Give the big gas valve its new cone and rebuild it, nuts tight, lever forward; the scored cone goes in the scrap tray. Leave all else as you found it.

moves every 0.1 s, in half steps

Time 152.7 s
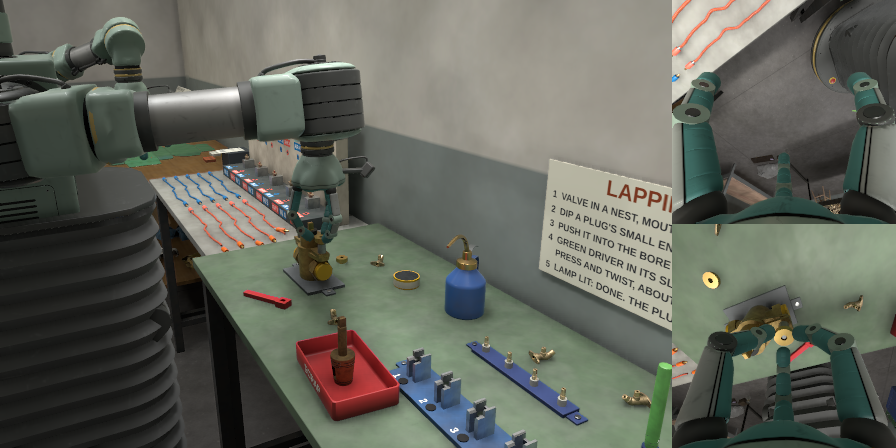C519 R491590495500600500470500405024t500480646i516511646m482509646e496521425 L386563571500600500543500410142t500582647i571459647m429459647e321524588

R499496497500336500500e497478505
R498496499500336500500
R499496497500334500500
R499498497499334502500i500499499
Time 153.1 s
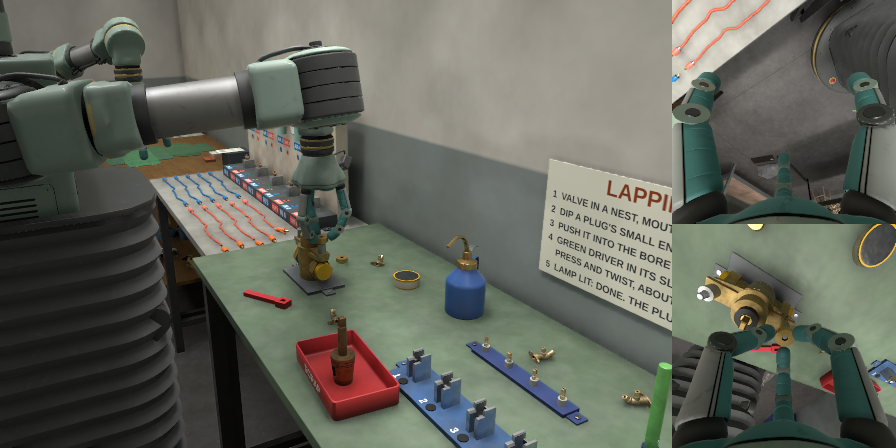C519 R491590495500600500554500416024t500480646i516511646m482509646e496517425 L386563571500600500543500410142t500582647i571459647m429459647e321524588

R499498497499334502500
R499498497499336502500i500499499
R499500497500336500500
R499504497500336500500i500499500
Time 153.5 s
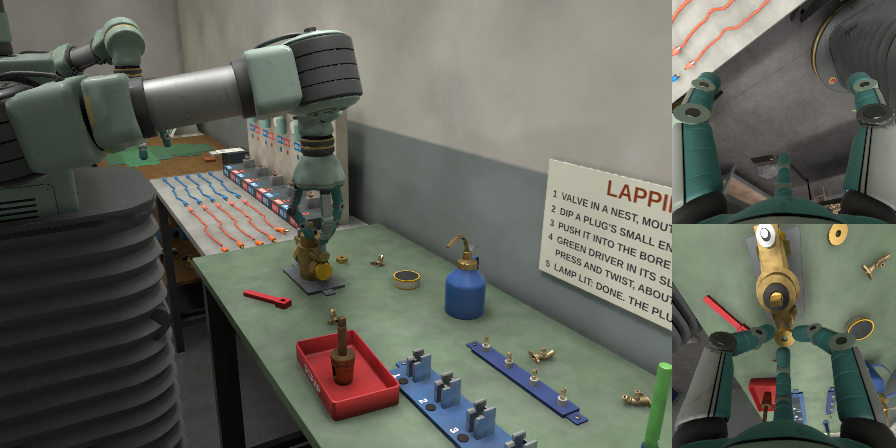C519 R492590495500600500597500477024t500480646i516510645m482509646e495513426 L386563571500600500543500410142t500582647i571459647m429459647e321524588

R499508497500334500500
R499510497500342500500i500500501
R499508497500384500500
R499504497500432500500
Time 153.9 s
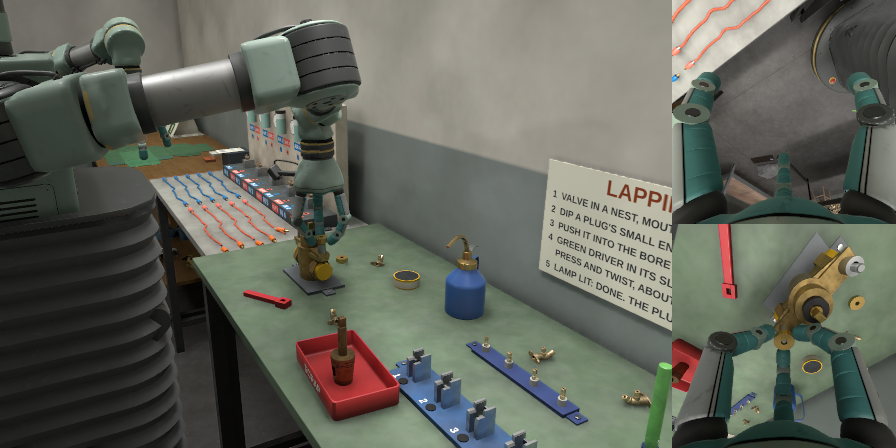C519 R492592495500600500576500565024t500480646i517510646m482510646e494511427 L386563571500600500543500410142t500582647i571459647m429459647e321524588

hold
hold
Ri501499500
hold
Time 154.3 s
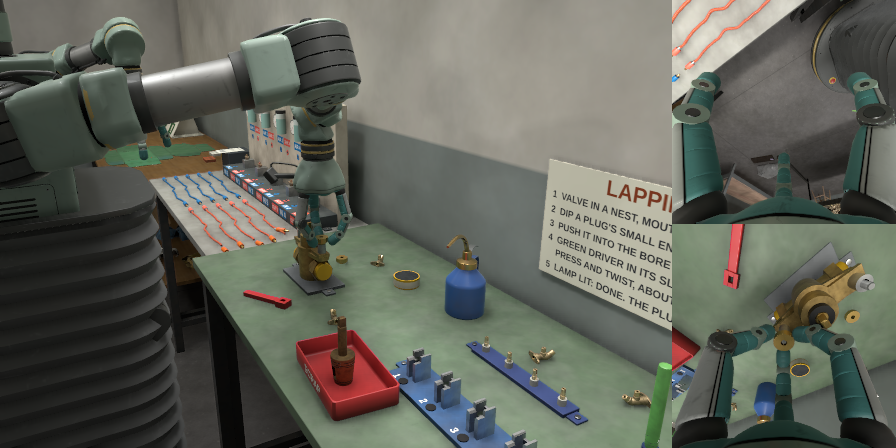C519 R492592495500600500567500574024t500480646i515511646m482510646e494511427 L386563571500600500543500410142t500582647i571459647m429459647e321524588

Rt500503500i503499500m504499500
Rt500504501i503499501
R498498499500504500500m504498500
R498498499500520500500t500502499i498497499m504498498
R498498499500544500500t500507496i490493495m511494494
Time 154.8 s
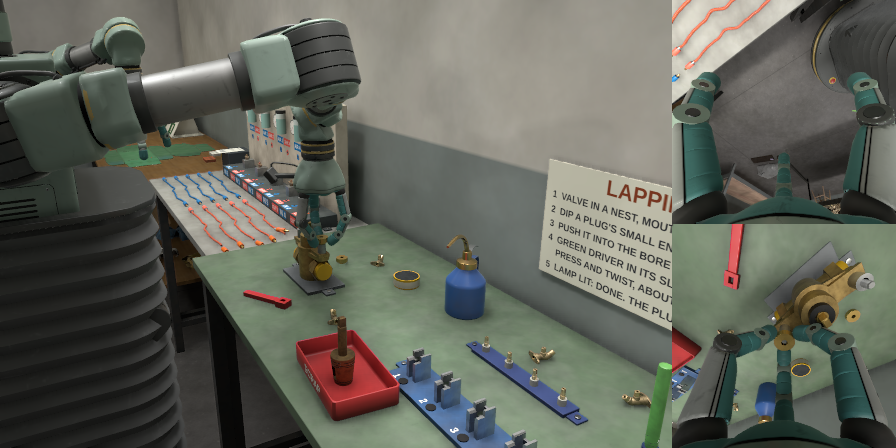C519 R492592494500600500568500573021t500482647i516511646m484509647e494511427 L386563571500600500543500410142t500582647i571459647m429459647e321524588

R498498499500584500500t500513493i483490491m517490490
R498498499500620500500t500514493i483490490m518489489
R499498497500648500500t500513493
R499498497501660498500t500511494i486492492m517491490e505528494
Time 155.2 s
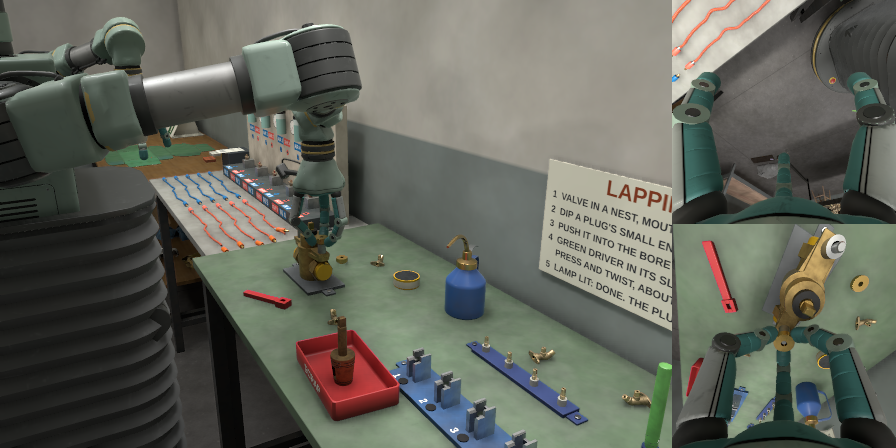C519 R492592495500600499596500527018t500484646i514510645m484508646e495513427 L386563572500600500543500410142t500582647i571459647m429459647e321524588

R499498497501664498500t500512494i485491491m519490489
R497498496501666498500
R497498496502666501500m518490490
R497496496502666501500
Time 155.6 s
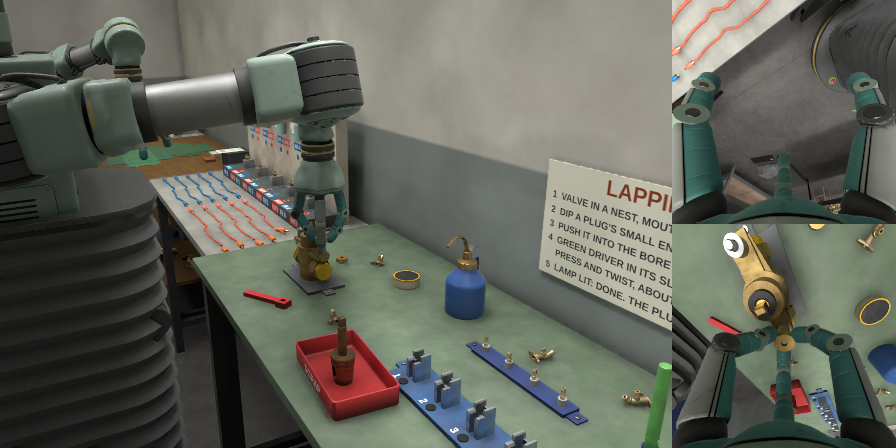C519 R492592495500600500582500443018t500484645i514510645m485509646e495517426 L386563571500600500543500410142t500582647i571459647m429459647e321524588

R497496496500666500500
R497498496500666500500
R496498498500668500500
R496498498500668500500e503538499
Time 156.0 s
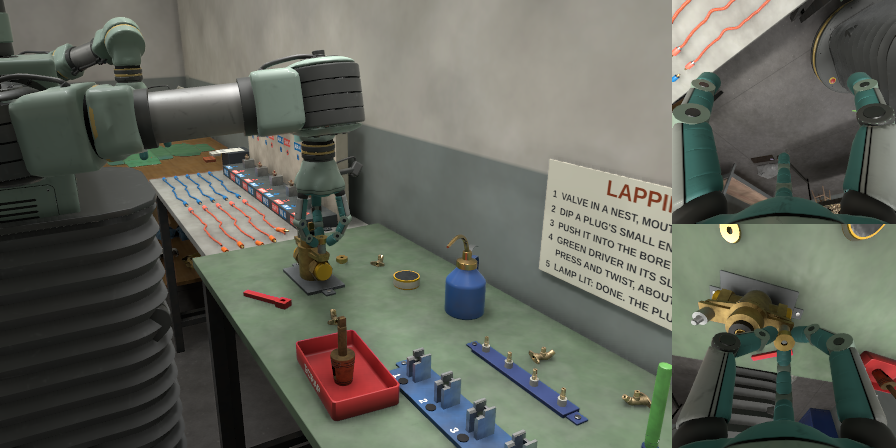C519 R492592495500600500508500400018t500483646i515509645m485508646e496521425 L386563572500600500543500410142t500582647i571459647m429459647e321524588

R496498498500666500500
R496498498500666500500i483491490
R496498498500666500500
R496498498500666500500
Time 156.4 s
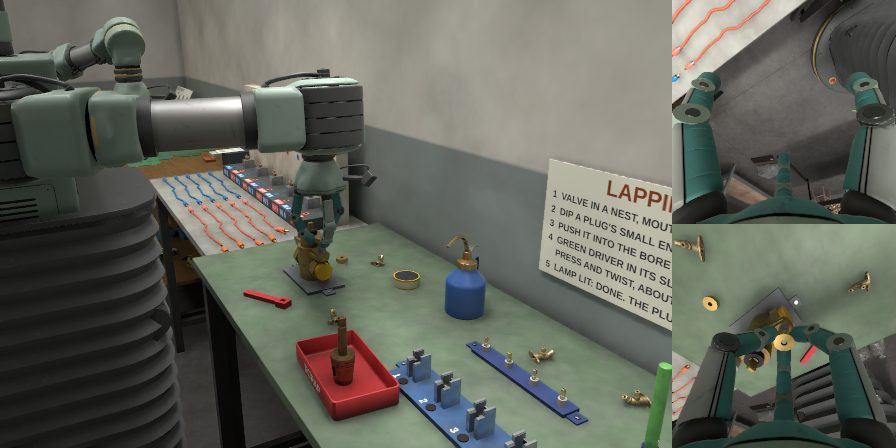C519 R492592495500600500428500431018t500483646i515509645m485508646e496527424 L386563571500600500543500410142t500582647i571459647m429459647e320524588

R496498498500666500500
R496498498500666500500
R496498498500666500500i483493491m516491491e496550503
R498498499500666500500
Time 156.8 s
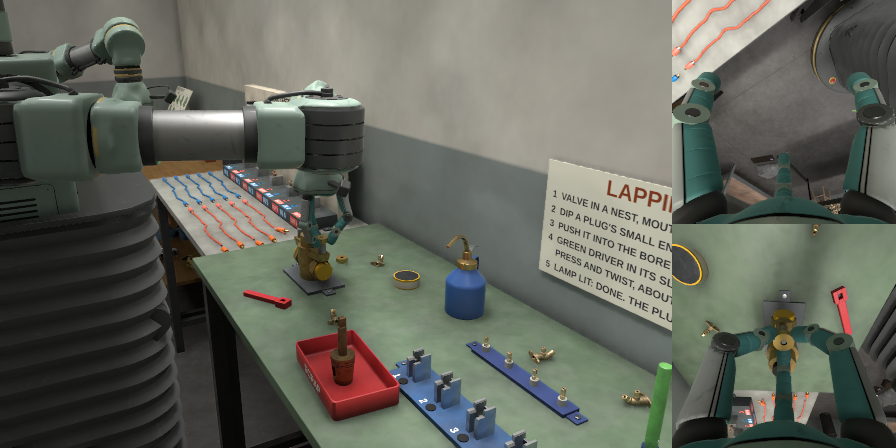C519 R492592495500600500401500513018t500483646i514509645m485508646e496533424 L386563571500600500543500410142t500582647i571459647m429459647e320524588

R498498499500666500500
R498498499500666500500
R496498498500666500500
R496498498500658500500
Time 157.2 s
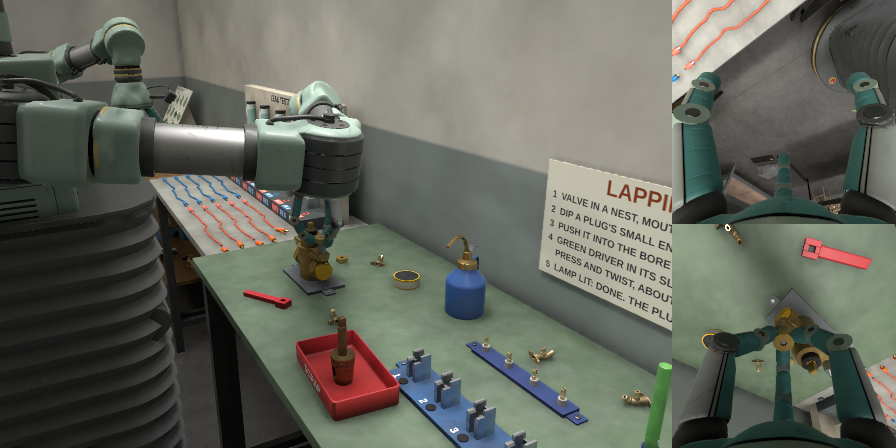C519 R492592495500600500447500585018t500483646i514510645m485507646e495540424 L386563571500600500543500410142t500582647i571459647m429459647e320524588

R498498499500618500500
R498498499500570500500
Rt500513493m518492490
hold
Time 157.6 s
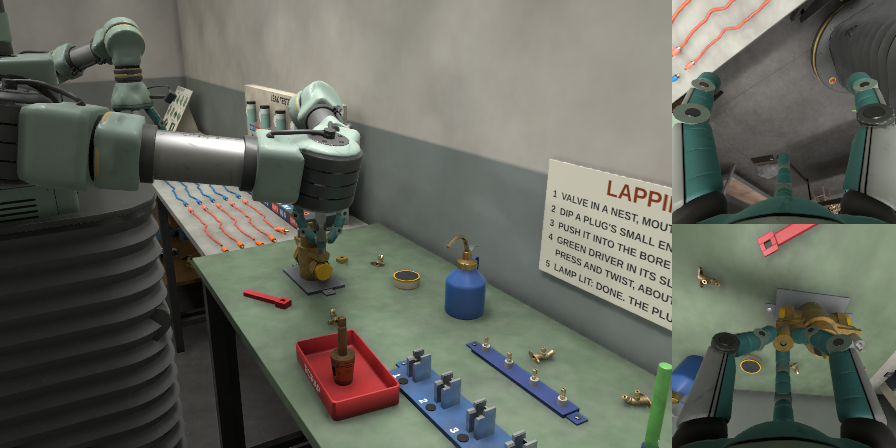C519 R492592495500600500496500600018t500483646i513510645m484507646e495544425 L386563571500600500543500410142t500582647i571459647m429459647e320524588

hold
Ri486491492m519492490
Rt500510496i489493494m514494493
R498496499500498500500t500503499i496498498m505498498
R498494499500492500500t500499500i500501500m499500500
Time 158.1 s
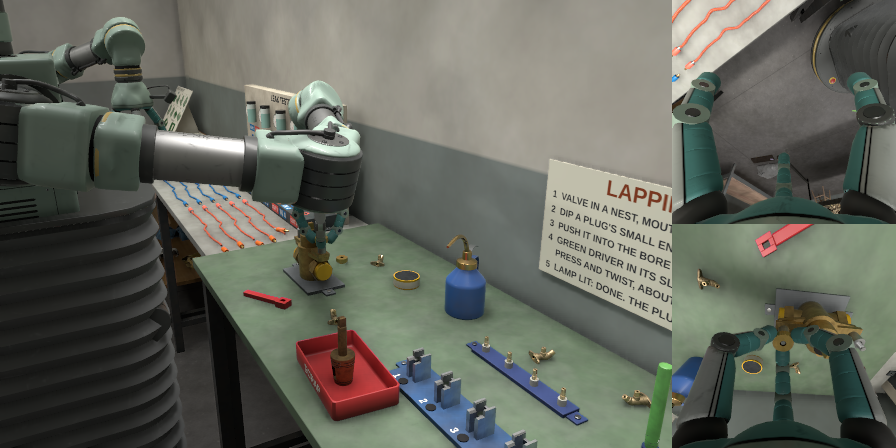C519 R492592495500600500496500600019t500482646i513510645m483507646e495544425 L386563571500600500543500410142t500582647i571459647m429459647e321524588

R499490497500472500500t500498500i502501500m498501500
R499488497500446500500
R499486497500408500500i501501500
R499488497500376500500t500501499
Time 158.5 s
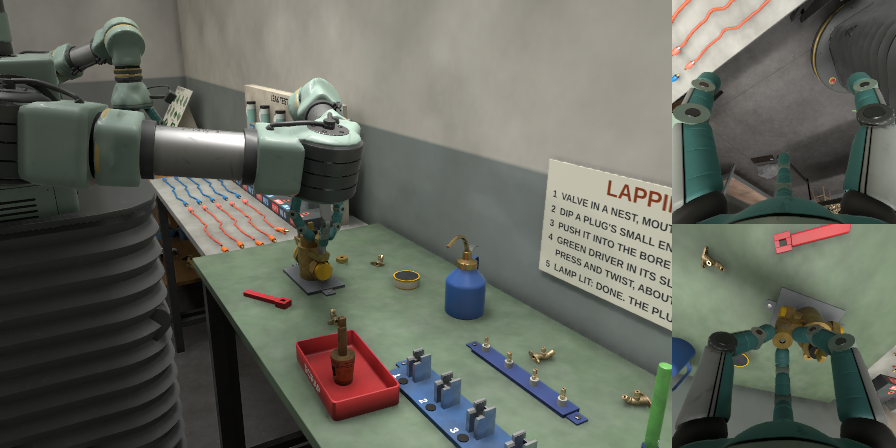C519 R491591495500600500466500594023t500480646i515511645m481508646e495541425 L386563571500600500543500410142t500582647i571459647m429459647e320524588

R499490497500352500500
R499492497500342500500
R499494497500338500500
R499496497500336500500e503462499
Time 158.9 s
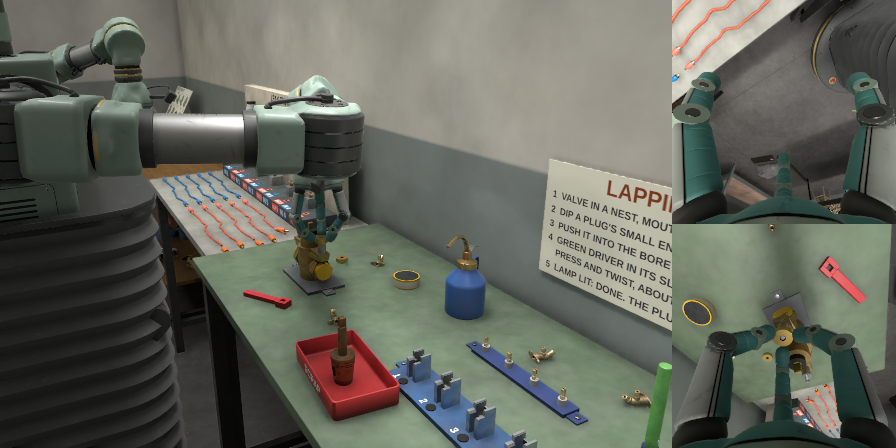C519 R491590495500600500407501538023t500480646i515511645m482508646e496533425 L386563571500600500543500410142t500582647i571459647m429459647e321524588

R499498497500336500500
R499498497499336502500
R499498497499336502500
R499498497500336500500
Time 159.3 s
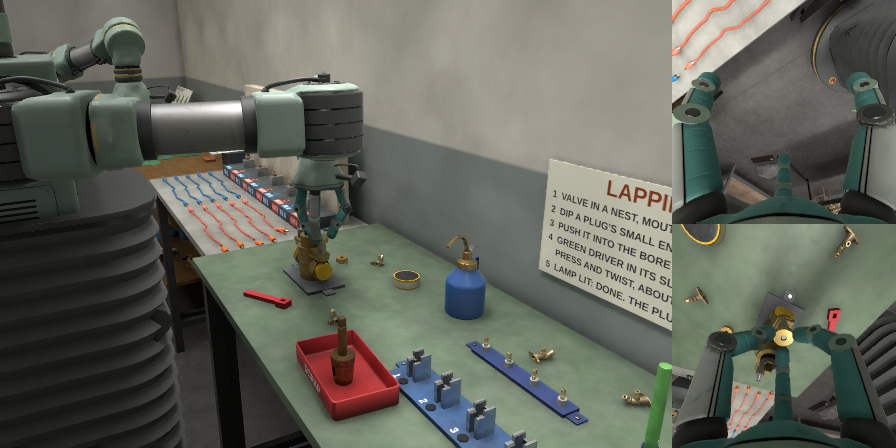C519 R491590495500600499412500453023t500480645i515512645m482508646e496528425 L386563571500600500543500410142t500582647i571459647m429459647e321524588

R499498497502334501500
R499496497502334501500
R499498497500334500500i500499500
R499496497500336500500
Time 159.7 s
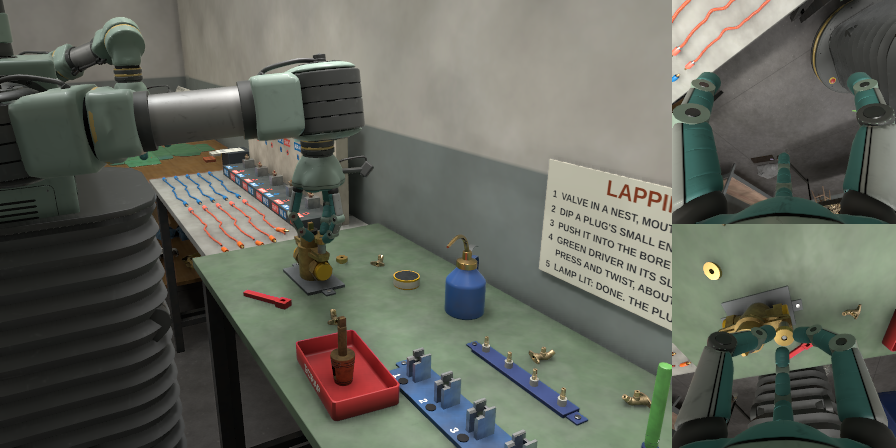C519 R491590495500600500481500402023t500480645i515512645m482508646e496522425 L386563571500600500543500410142t500582647i571459647m429459647e321524588

R499498497500336500500
R499498497500336500500e496476507
R499498497500336500500
R499498497500334500500
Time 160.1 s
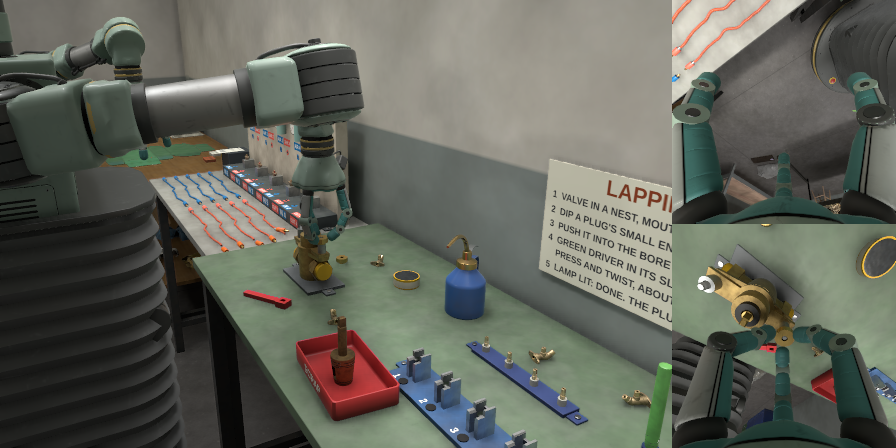C519 R492590495500600500563500422023t500480645i515512645m482508646e496517425 L386563571500600500543500410142t500582647i571459647m429459647e321524588

R498498499500334500500
R499498497500334500500i499499499
R498500499500336500500
R499502497500336500500
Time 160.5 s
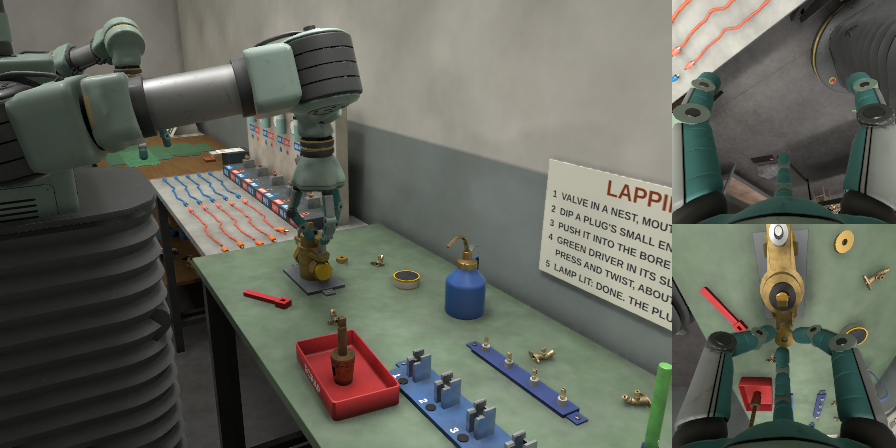C519 R492590495500600500599500488023t500480645i515512645m482508646e495513426 L386563571500600500543500410142t500582647i571459647m429459647e321524588

R499508497500336500500i500498500
R499510497499342502500
R499508497500384500500
R499504497500432500500
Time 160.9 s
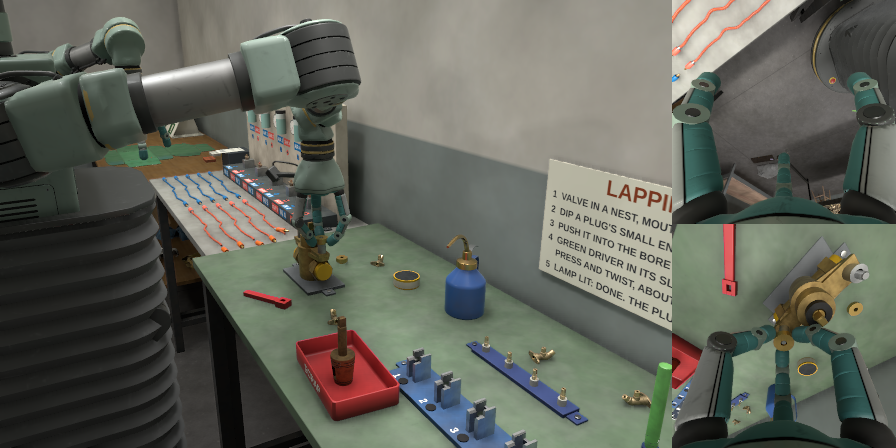C519 R491592495500600500572500569023t500481645i515510645m481508646e494511427 L386563571500600500543500410142t500582647i571459647m429459647e321524588

Ri499500500
R499500497500490500500
hold
Ri501499500
hold
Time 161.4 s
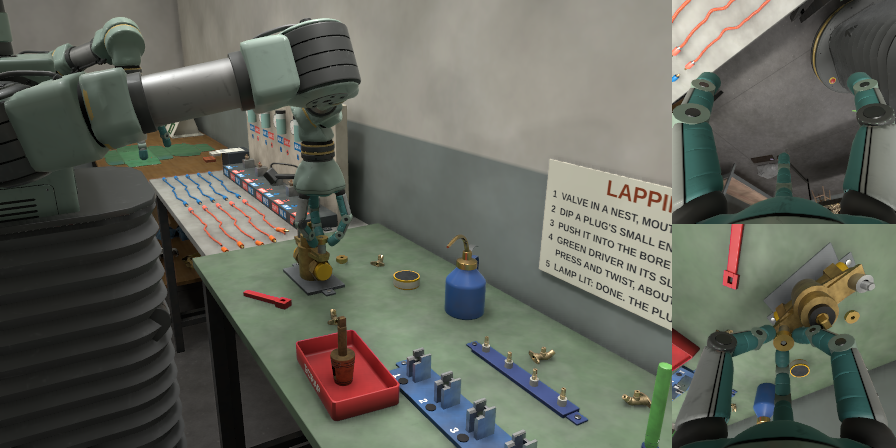C519 R492592495500600500567500574023t500480645i514511645m481508646e494511427 L386563571500600500543500410142t500582647i571459647m429459647e321524588

Rt500502501i505499502m504500500
Rm505500500
R499498497500504500500t500498501
R496498498500520500500t500503498i495495497m506497497
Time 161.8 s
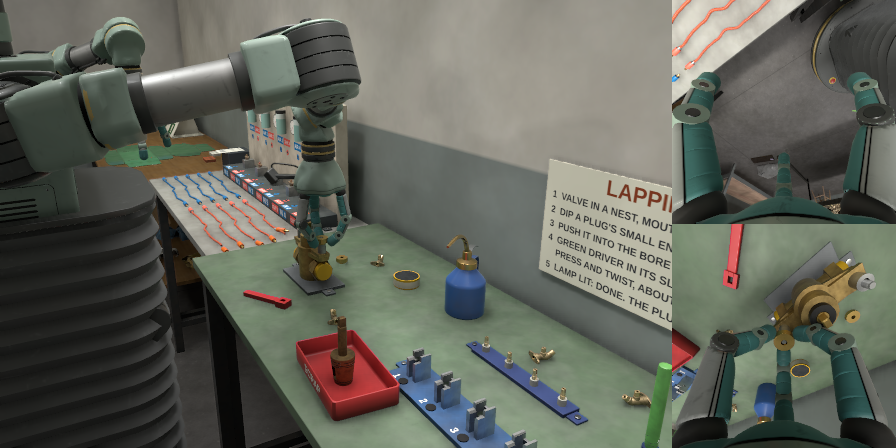C519 R492592494500600500568500574022t500480647i516511646m484509647e494511427 L386563571500600500543500410142t500582647i571459647m429459647e321524588

R496498498500544500500t500509496i489492494m513493493
R496498498500584500500t500514493i483489490m518490489e503518504
R496498498500622500500
R496496498500648500500t500512494i485491491
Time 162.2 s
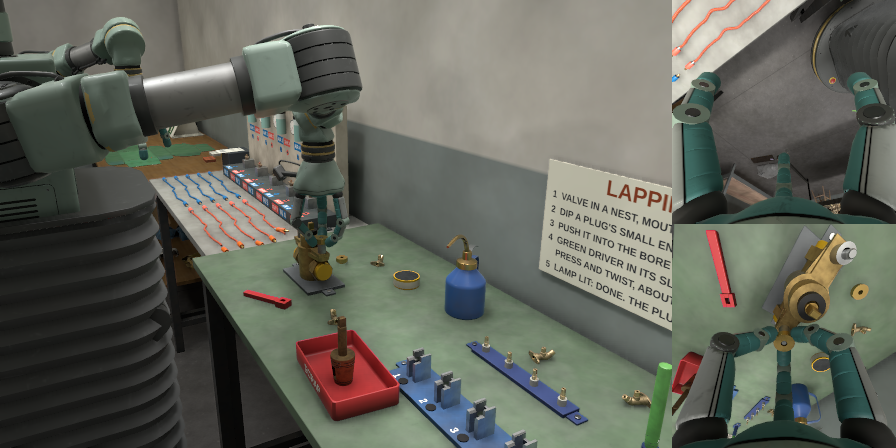C519 R492593495500600500593500537018t500483645i514509645m485509646e495513427 L386563571500600500543500410142t500582647i571459647m429459647e321524588

R498496499500662500500
R498496499500666500500
R498496499500668500500
R496496498500668500500
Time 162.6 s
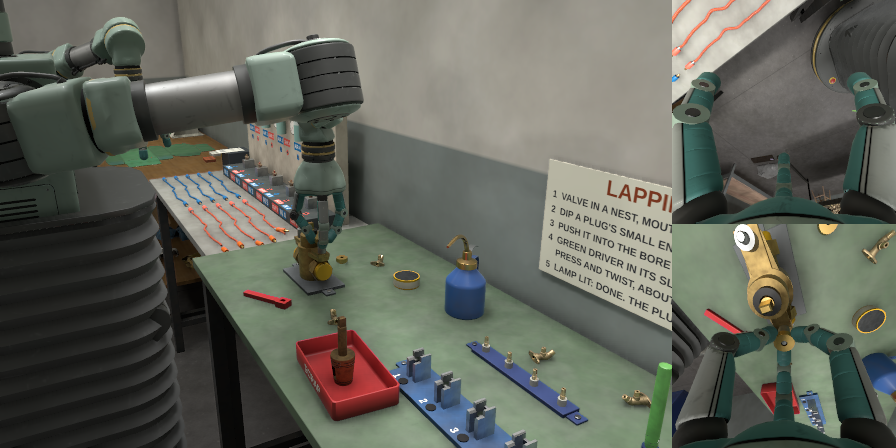C519 R492593495500600500588500453018t500483645i514509645m485509646e495516426 L386563571500600500543500410142t500582647i571459647m429459647e320524588

R496496498501666498500e504534495
R496496498501666498500
R496498498501666498500
R498496499500666500500t500511495i483492491m516489490
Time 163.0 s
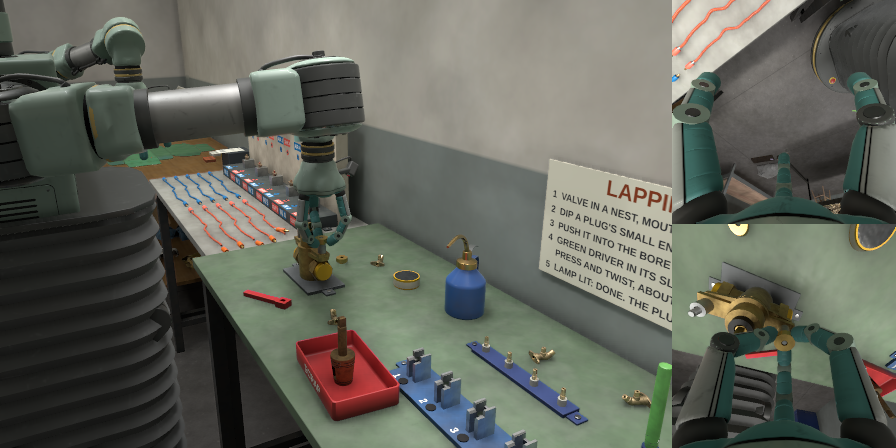C519 R492593495500600500519500402018t500483645i515509645m486509645e496521425 L386563571500600500543500410142t500582647i571459647m429459647e320524588

R498496499500666500500
R498496499500666500500
R498498499500668500500
R498496499501668498500
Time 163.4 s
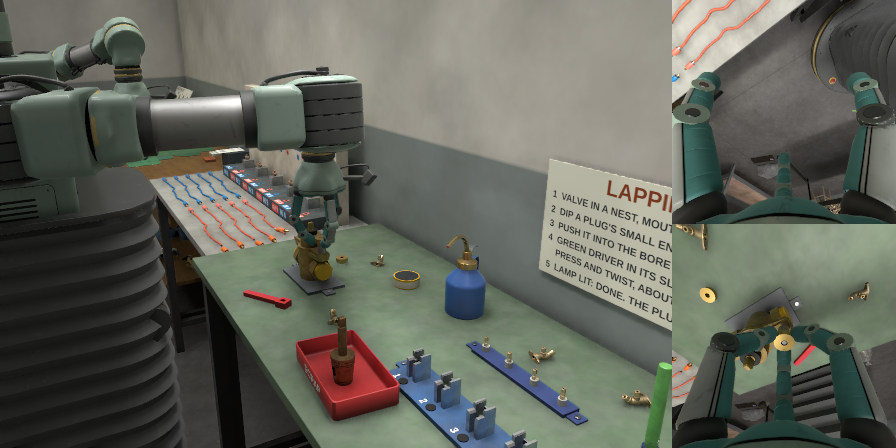C519 R492593495500600500436500423018t500483645i515509645m486508645e496525425 L386563571500600500543500410142t500582647i571459647m429459647e320524588

R497498496501668498500
R497496496501666498500
R497498496500666500500e497550501
R498498499500666500500
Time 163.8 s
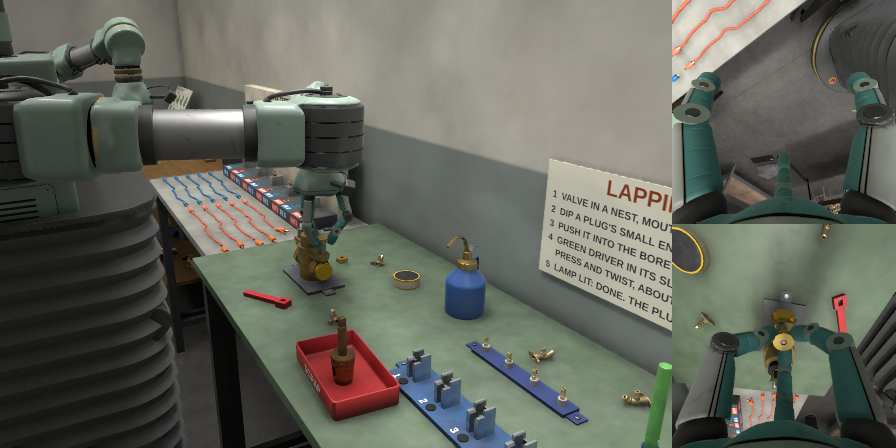C519 R492593495500600500400500501018t500482646i516507645m487509645e496531424 L386563572500600500543500410142t500582647i571459647m429459647e320524588

R499498497500668500500i482495491m514489491
R499498497500668500500
R497498496500668500500i481497491m512487491
R497498496500668500500
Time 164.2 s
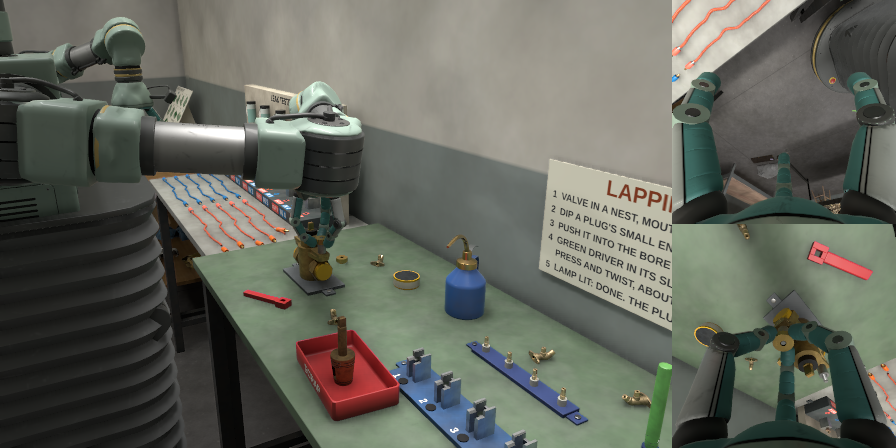C519 R492593495500600500438500578018t500482646i515505645m489513645e496539424 L386563571500600500543500410142t500582647i571459647m429459647e320524588

R498498499501660498500t500513494i480500491m510482491
R498498499500618500500i481501492m508479491
R501498498500570500500
Rt500514493i483504493m507476490
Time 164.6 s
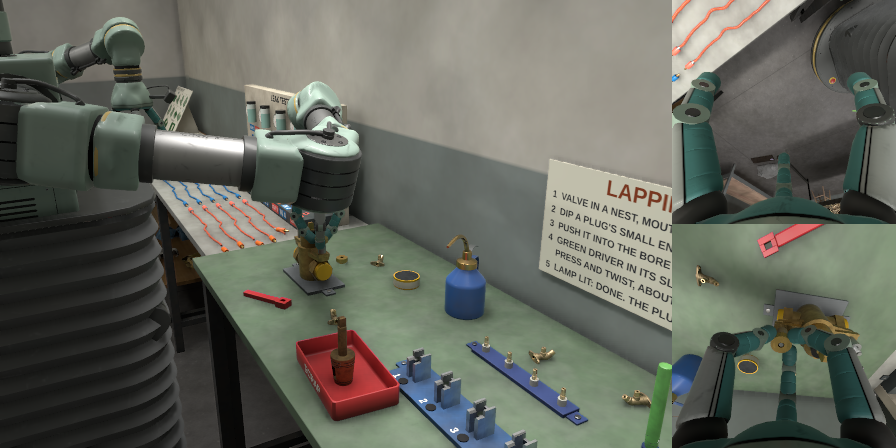C519 R491593495500600500493500600016t500482646i511507644m490514645e495544425 L385563572500600500543500410142t500582647i571459647m429459647e320524588

Ri486501494m506476491
R506496496501504498500i488501495
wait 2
Rt500511495i493499497m507483493
R504492495t500504498i497500499m502495498
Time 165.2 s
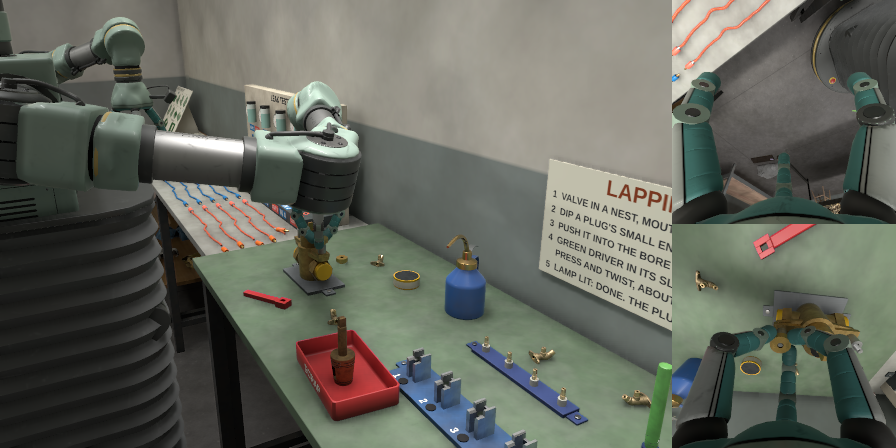C519 R491593495500600500496500600016t500482646i510507644m490514645e494544425 L385563571500600500543500410142t500582647i571459647m429459647e321524588

R504482495t500499500i500501500m499500500
R504466495501496498500t500498500i501502500m497500500
R504442495500474500500t500498500i501502499m497500500
R503426499500444500500
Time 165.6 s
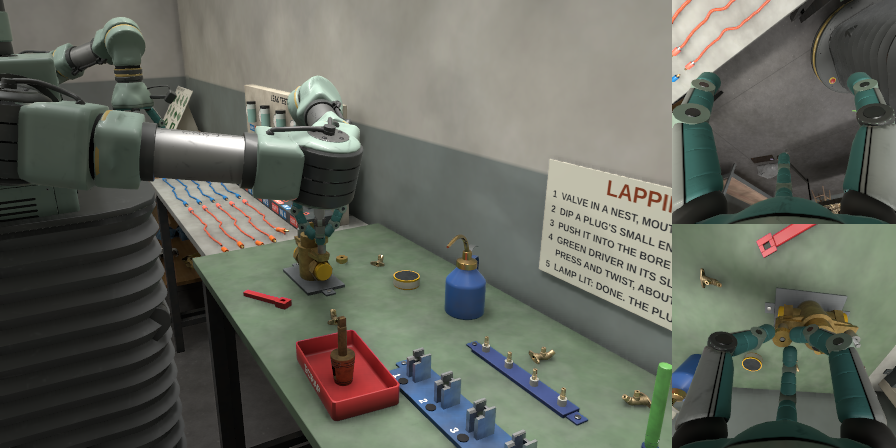C519 R491589495500600500494500600021t500479646i513508644m488515645e495541425 L386563571500600500543500410142t500582647i571459647m429459647e321524588

R504424511500410500500i502501500m497499500
R507436526500386500500t500499500i504502502m495498501
R514464549500374500500i505502502m494497501
R519492571500368500500i504502502
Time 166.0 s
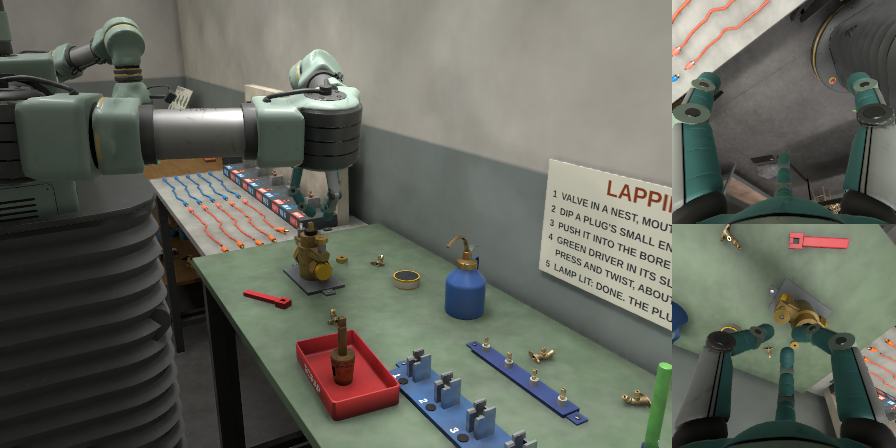C519 R493579498500600500444500583025t500478646i516510645m484513646e495530428 L386563571500600500543500410142t500582647i571459647m429459647e321524588

R524514592500362500500m497498501
R529528605500354500500i502501501
R530534608502350501500e453496615
R530540602503350499500
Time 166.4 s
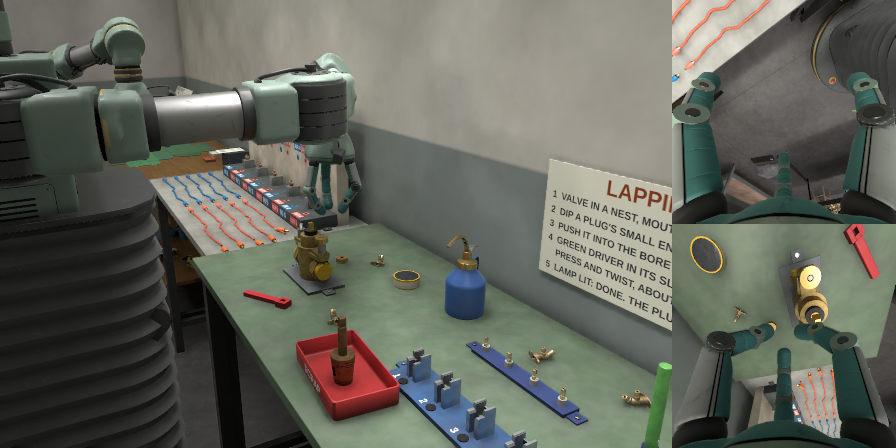C519 R497583513499600499402500522028t500478646i519511646m481511647e491525443 L386563572500600500543500410142t500582647i571459647m429459647e321524588

R524554583503350499500
R518572560503350499500
R509588536501356498500
R506598516501370498500
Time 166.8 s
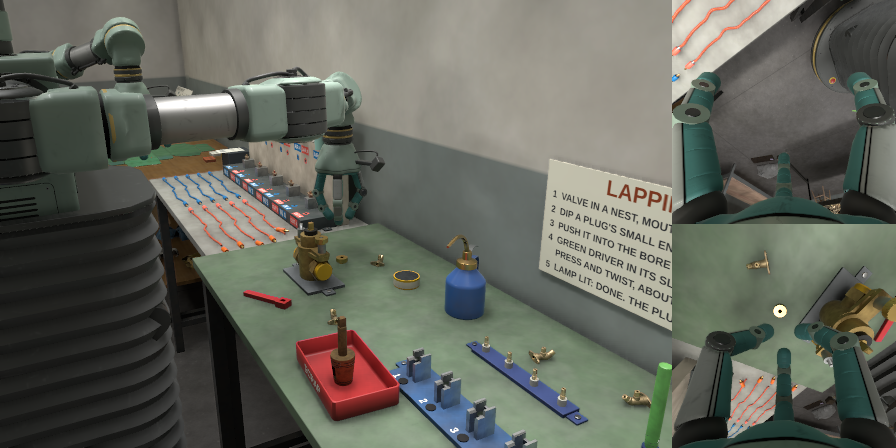C519 R500593525499600499416499446028t500478646i519511646m481511647e484529456 L386563572500600500543500410142t500582647i571459647m429459647e321523588

R502588505501406498500
R499572497
R499544497
hold
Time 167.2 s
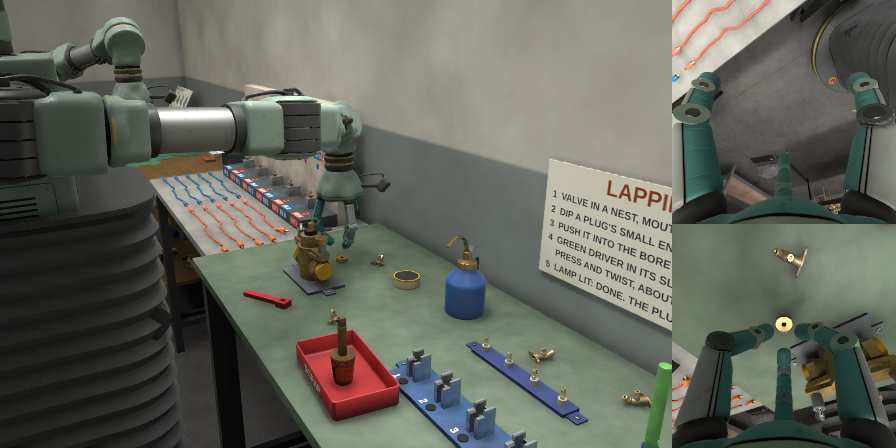C519 R501606526500600499444500417028t500478646i519511646m481511647e482535459 L386563571500600500543500410142t500582647i571459647m429459647e321523588

hold
hold
hold
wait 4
R497496496500482500500t500497500i502501500m498501500
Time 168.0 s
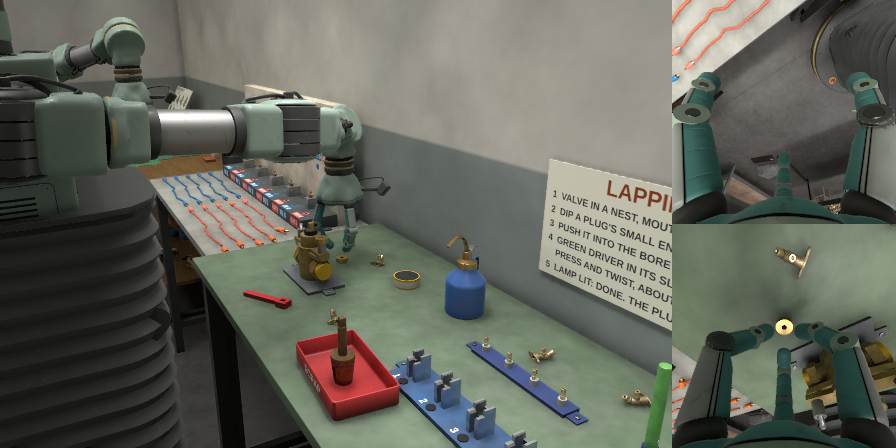C519 R501607526500600500444500417028t500478646i519511646m481511647e482536459 L386563571500600500543500410142t500582647i571459647m429459647e321523588

R497494496500462500500
R499490497500428500500
R499486497502398501500
R499484497502374501500
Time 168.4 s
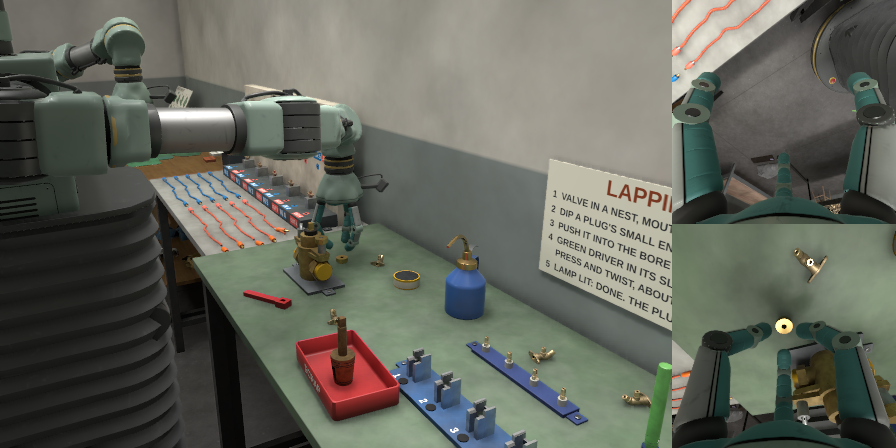C519 R501606526500600500472500404033t500475646i521512646m479512647e482535459 L386563571500600500543500410142t500582647i571459647m429459647e321523588

R500486496500362500500
R500492496500358500500
R500498496500362500500
R499504497500388500500
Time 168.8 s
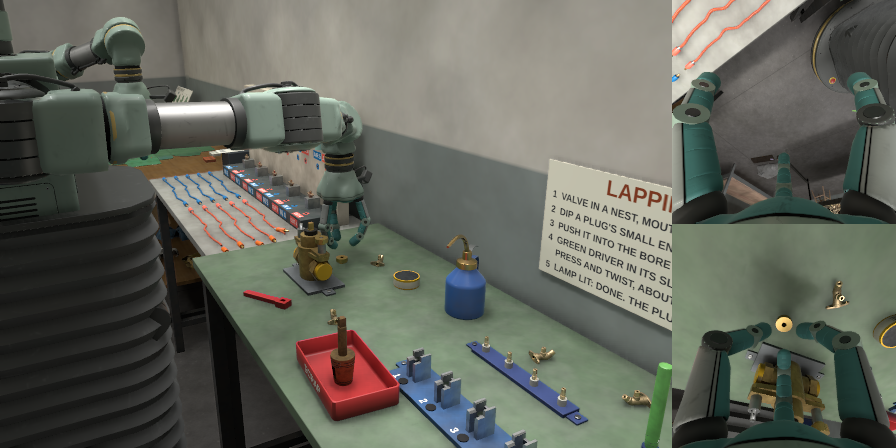C519 R501605526500600500544500410033t500475646i521512647m479512647e482532459 L386563571500600500543500410142t500582647i571459647m429459647e321523588

R499508497500420500500
R497506496500456500500
R499502497500478500500
hold
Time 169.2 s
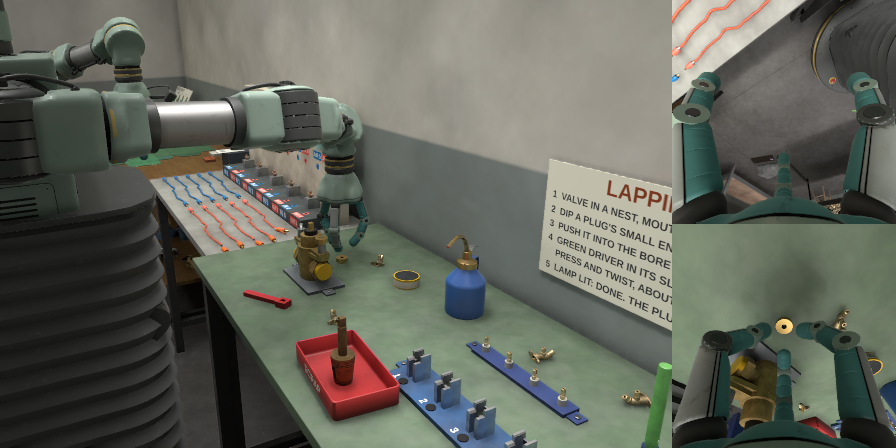C519 R501606526500600500571500430033t500475646i521512647m479512647e482532459 L386563572500600500543500410142t500582647i571459647m429459647e321523588

R499498497
hold
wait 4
R497506496
R497516496500502500500
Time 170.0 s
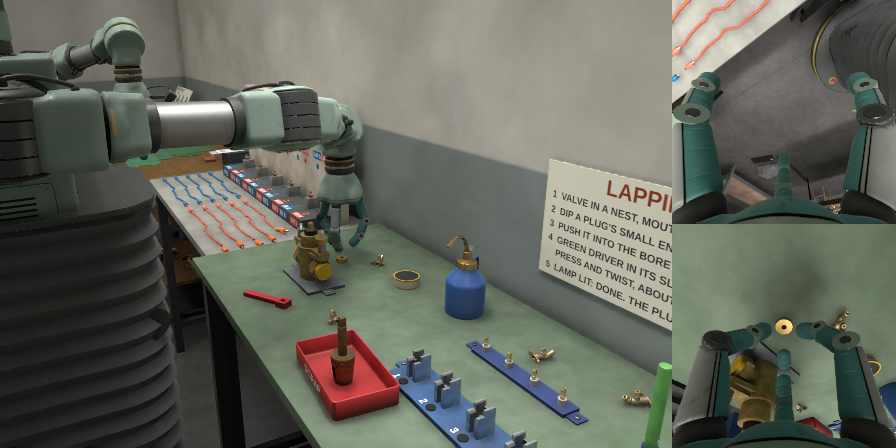C519 R501606526500600500573500431033t500475646i521512647m479512647e482532459 L386563571500600500543500410142t500582647i571459647m429459647e321523588

R498530495
R500540496
R500540496
R499534497
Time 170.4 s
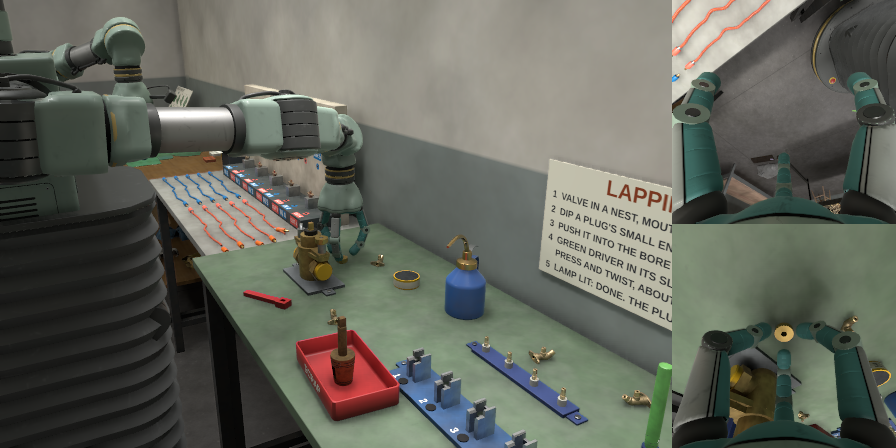C519 R501612526500600500572500431033t500475646i521512647m479512647e481536460 L386563571500600500543500410142t500582647i571459647m429459647e321523588

R499520497
hold
hold
hold
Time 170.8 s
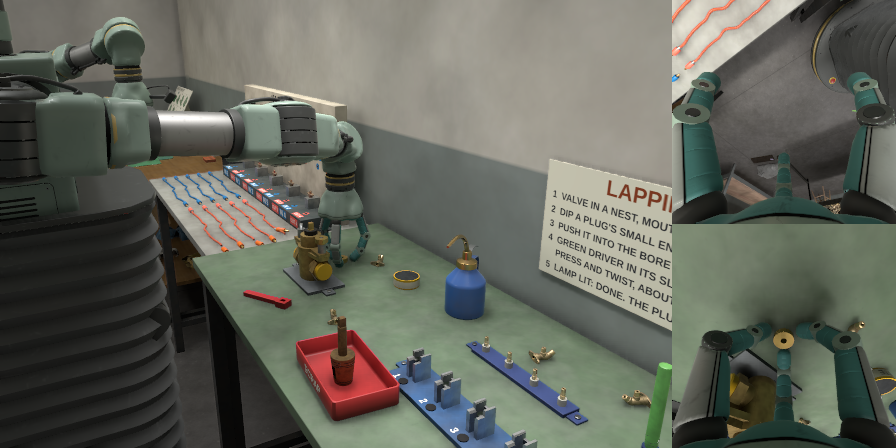C519 R501615526500600500572500431033t500475646i521512646m479512646e481538460 L386563571500600500543500410142t500582647i571459647m429459647e321523588

Rt500504500i496498500m504498500
hold
Rt500504500i496498500m504498500
Rt500504500i496498500m504498500
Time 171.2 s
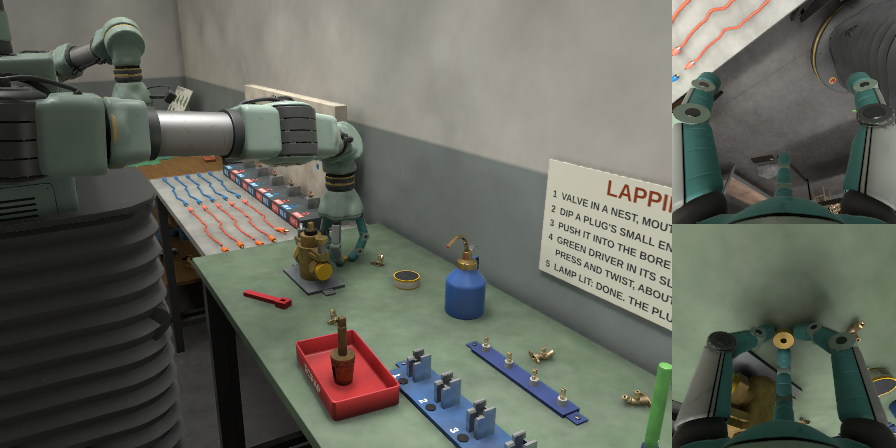C519 R501615526500600500572500431025t500479646i518510646m482510646e481538460 L386563571500600500543500410142t500582647i571459647m429459647e321523588

Rt500504500i496498500m504498500
Rt500504500i496498500m504498500
Rt500499500i500499500m502499500
Rt500504498i494496497m506496497
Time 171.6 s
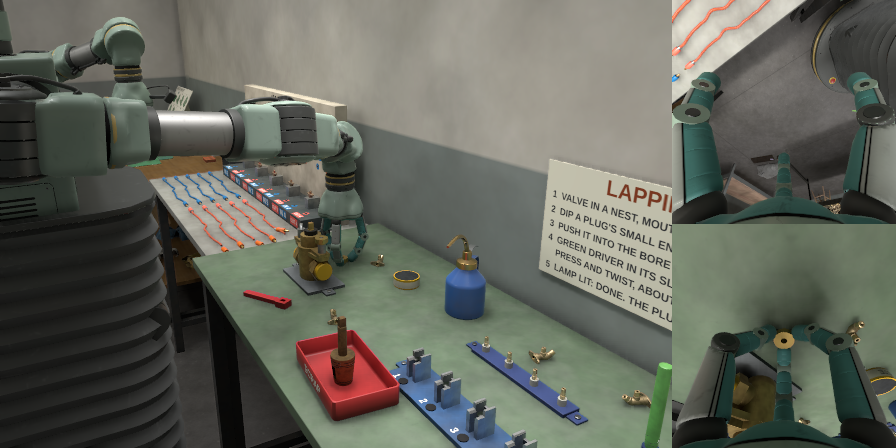C519 R501615526500600500572500431021t500481647i516510647m484509647e481538460 L386563571500600500543500410142t500582647i571459647m429459647e321523588

Rt500510495i487492493m513492493
Rt500514493i482490490m517490490
R499492497502498501500e499508502
R499478497502496501500i484491491
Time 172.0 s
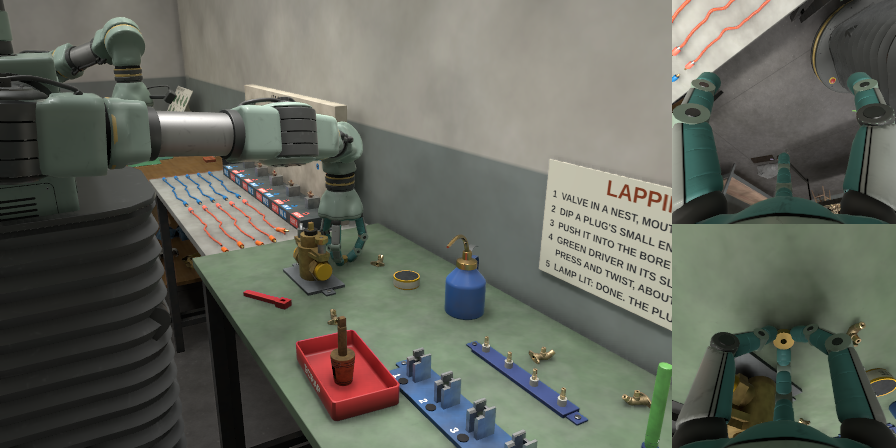C519 R501615526500600500572500431018t500483646i514509646m485508646e481538460 L386563572500600500543500410142t500582647i571459647m429459647e321523588

R499452497502478501500
R499420497500452500500
R492390494500422500500
R481368489500396500500
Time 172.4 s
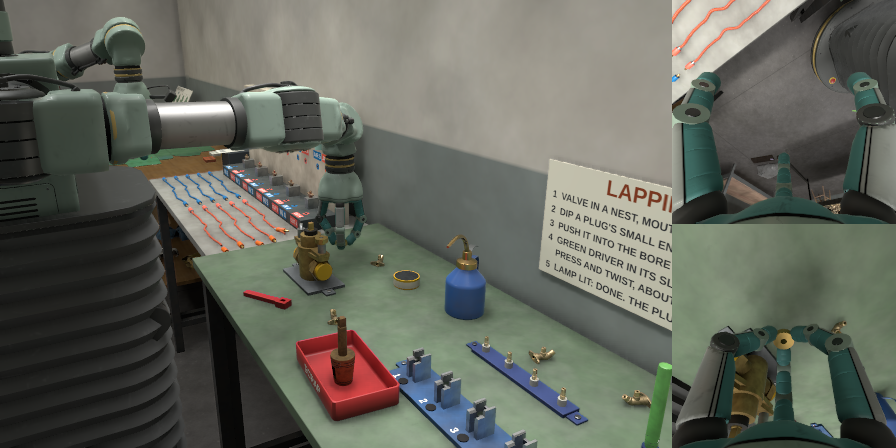C519 R501603526500600500588500452018t500483646i514509646m485508646e482532459 L386563572500600500543500410142t500582647i571459647m429459647e321524588

R461360479500378500500
R438364467500372500500
R420378459500374500500
R414392453500382500500
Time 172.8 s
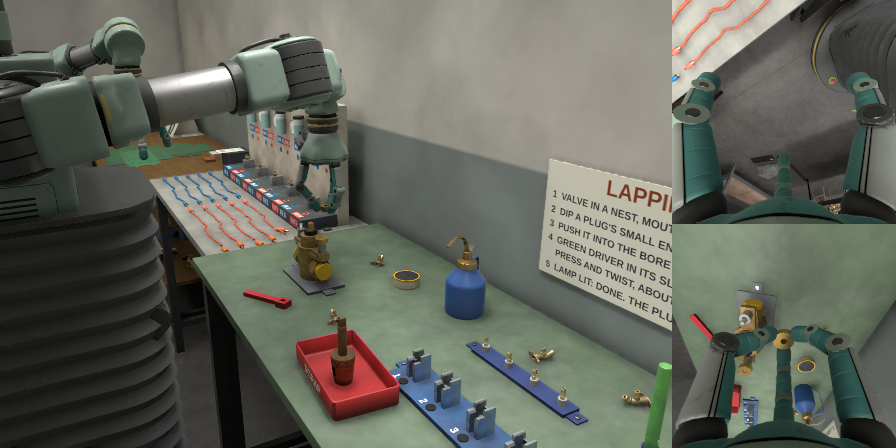C519 R492583522500600500599500517018t500483646i514509646m485508646e485515452 L386563571500600500543500410142t500582647i571459647m429459647e321524588

R420414459500394500500
R434440466498406499500
R452478475497420501500
R472520484497430501500i485490491
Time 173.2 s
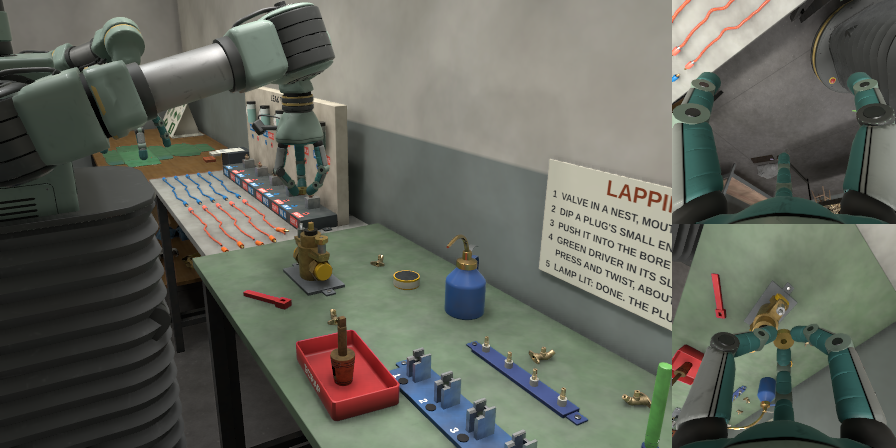C519 R482574517501600500578499563018t500483646i514509646m485508646e486505447 L386563571500600500543500410142t500582647i571459647m429459647e321524588

R487548489499448502500
R494556495499468502500
R497544496
R497526496
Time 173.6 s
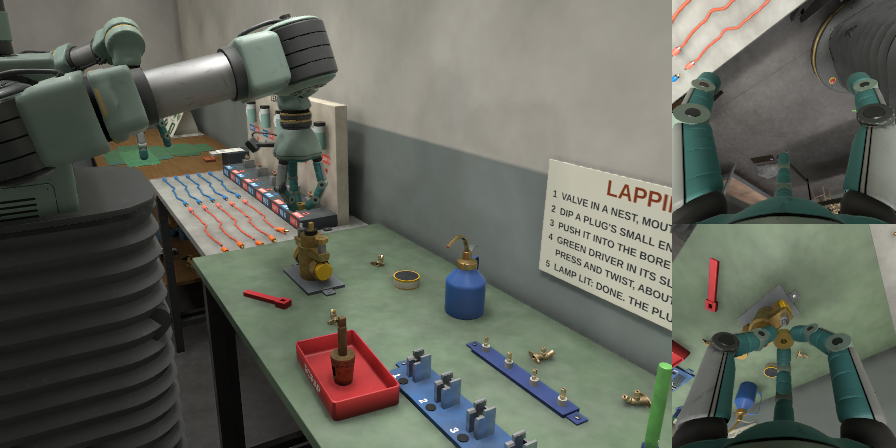C519 R481582516500600499565501576018t500483646i515508646m486508646e487509447 L386563571500600500543500410142t500582647i571459647m429459647e321524588

hold
hold
hold
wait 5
R501506498e501516503
